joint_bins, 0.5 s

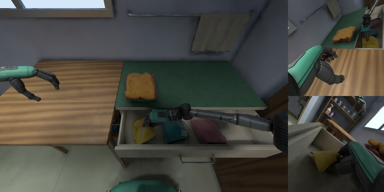R joints 65 39 -102 77 -14 39 61, 430 -16 705, -1 50 -86, -1 86 50, 0, tips 15 39 123, 16 61 125, 7 45 63, -10 43 56, -22 42 51. L joints 35 96 -36 99 141 -56 -59, 445 375 962, 0 -26 -97, -65 74 -20, 60, tips 15 -9 125, 21 -84 125, 4 -84 125, -13 -84 121, -28 -87 109. Torso joints 238. Base. Head 0 41. Camera 141 0 1286, 66 0 -75, 0 -100 0

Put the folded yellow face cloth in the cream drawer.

127 128 126 124 126 129 127 0 128 128 128 128 128 128 128 128 128 128 128 128 128 128 128 128 128 128 128 128 128 128 159 128 128 128 128 128 128 128 128 128 128 128 128 128 128 128 128 128 128 128 128 128
